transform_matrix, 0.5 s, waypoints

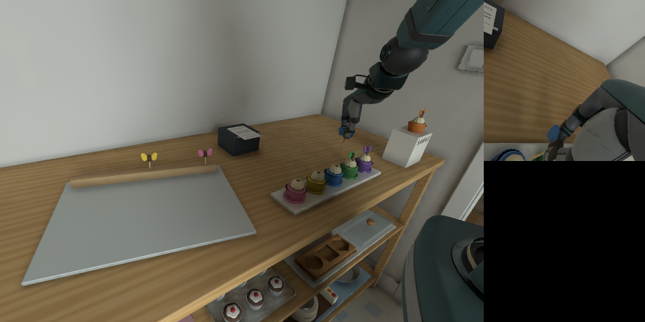R 268 -432 993, 0 0 -100, 41 -91 0, 2, tips 16 34 124, 17 56 125, 6 45 62. Base. Camera 268 265 1213, 36 -81 -47, -90 -44 7
matrix: 0.912 0.410 -0.002 0.268 0.410 -0.912 -0.003 -0.432 -0.003 0.002 -1.000 0.993; gripper: 0.002; thumb: 0.016 0.034 0.124; index: 0.017 0.056 0.125; middle: 0.006 0.045 0.062
base: 0.000 0.000 0.000

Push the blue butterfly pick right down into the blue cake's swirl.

matrix: 0.912 0.410 -0.002 0.269 0.410 -0.912 -0.002 -0.433 -0.003 0.001 -1.000 0.945; gripper: 0.000; thumb: 0.016 0.044 0.121; index: 0.018 0.047 0.122
